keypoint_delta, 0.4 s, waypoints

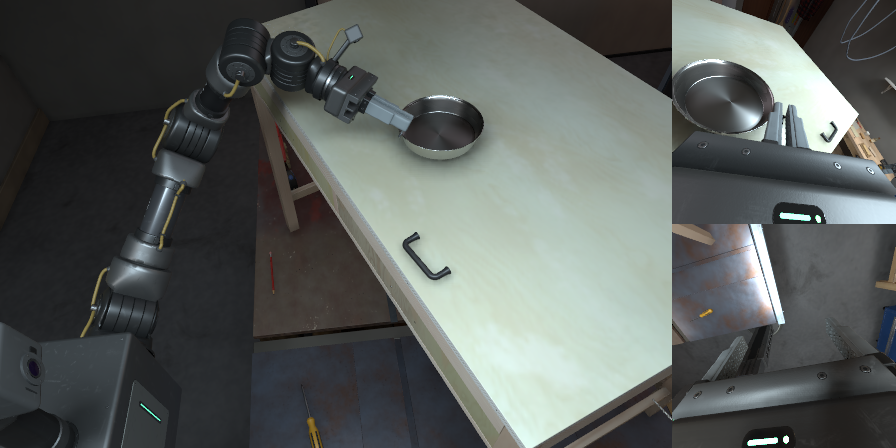R -87 774 -155, 0 100 0, 8 0 -100, 110. L 64 531 635, 85 33 -40, -31 -29 -90, 7. Camera 2244, -7 78 63, 100 9 0

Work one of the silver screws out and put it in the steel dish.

R500501500 L525495522508518529500512519
